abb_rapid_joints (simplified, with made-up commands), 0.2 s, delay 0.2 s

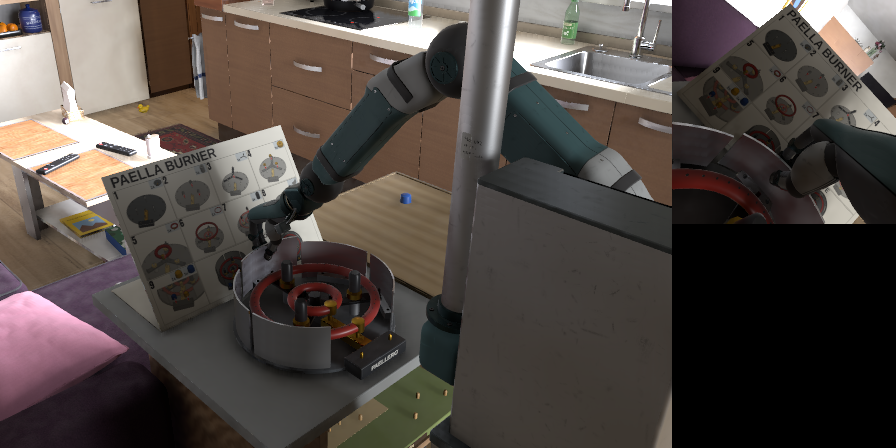R joints -95 48 92 -5 -3, -7 669 96, 2 14 -99, -11 98 13, 0, tips 15 39 124, 21 53 125, 4 51 125. Torso joints 653. Base. Camera -693 -244 751, 61 64 -46, 72 -69 1
MoveAbsJ [-94.6,48.0,92.3,-5.0,-2.5], v10, fine, tool0;
g_MoveTo 0.0;
Set_thumb [15.3,39.3,123.8];
Set_index [21.4,53.0,124.9];
Set_middle [3.8,50.9,125.3];
Set_torso [653.4];
Set_base [0.0,0.0,0.0];

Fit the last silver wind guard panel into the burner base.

MoveAbsJ [-94.6,47.9,92.6,-5.2,-2.5], v10, fine, tool0;
Set_thumb [14.5,52.2,118.9];
Set_index [20.7,46.3,122.4];
Set_middle [4.3,44.0,121.5];
